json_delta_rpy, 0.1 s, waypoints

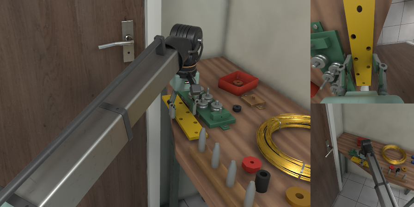R 723 530 27, 0 0 -100, -100 9 0, 53. Base. Camera 355 -196 519, 31 81 -50, 93 -36 0

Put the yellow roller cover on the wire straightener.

{"arm": {"position": {"x": 0.0, "y": 0.0, "z": 48.7}, "rotation": {"roll": -0.2, "pitch": -0.2, "yaw": 0.5}, "grip": 0.45}, "base": {"forward": -0.4, "left": 0.0, "turn_left": 0.0}}
